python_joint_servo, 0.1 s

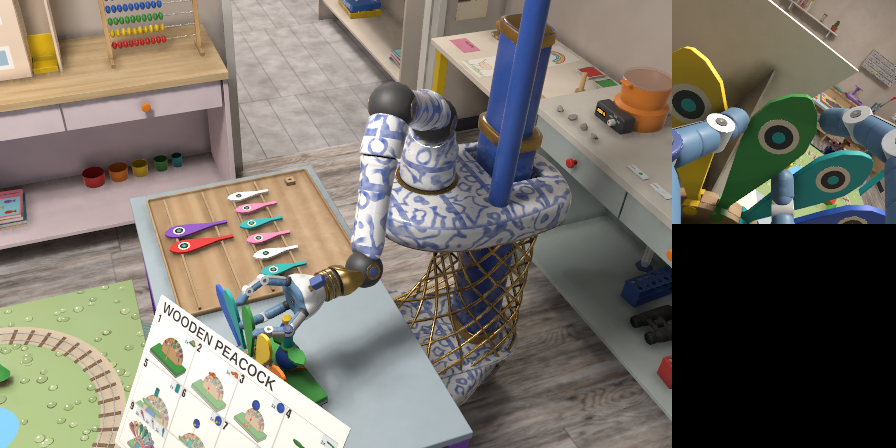R joints -42 52 9 93 39 -65 59, 638 429 192, 98 21 -1, 21 -97 7, 55, tips 0 -36 147, 32 19 146, -29 15 145. Torso joints 481. Base. Camera 835 1339 1140, -29 -73 -62, -94 35 2
arm.servo_j([-0.735, 0.914, 0.153, 1.629, 0.683, -1.143, 1.030])
arm.gripper.move(0.055)
arm.move_thumb(0.000, -0.036, 0.147)
arm.move_index(0.032, 0.019, 0.146)
arm.move_middle(-0.029, 0.015, 0.145)
torso.move(0.481)
base.move(0.000, 0.000, 0.000)

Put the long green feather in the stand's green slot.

arm.servo_j([-0.737, 0.908, 0.154, 1.643, 0.682, -1.152, 1.034])
arm.gripper.move(0.062)
arm.move_thumb(0.000, -0.040, 0.147)
arm.move_index(0.031, 0.018, 0.146)
arm.move_middle(-0.035, 0.019, 0.146)
